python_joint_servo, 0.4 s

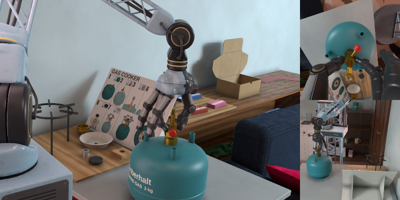R joints -62 48 -74 116 54 61 152, 625 87 994, 1 0 -100, -99 17 -1, 24, tips 0 -26 176, 30 95 176, 0 22 178, -30 95 176. Torso joints 501. Camera -215 -838 1454, 60 74 -30, 79 -61 7
arm.servo_j([-1.090, 0.832, -1.293, 2.020, 0.941, 1.069, 2.653])
arm.gripper.move(0.024)
arm.move_thumb(0.000, -0.026, 0.176)
arm.move_index(0.030, 0.095, 0.176)
arm.move_middle(0.000, 0.022, 0.178)
arm.move_ring(-0.030, 0.095, 0.176)
torso.move(0.501)

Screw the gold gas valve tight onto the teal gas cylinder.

arm.servo_j([-1.096, 0.814, -1.300, 2.013, 0.918, 1.075, 2.624])
arm.gripper.move(0.027)
arm.move_thumb(0.000, -0.028, 0.176)
arm.move_middle(0.000, 0.023, 0.178)
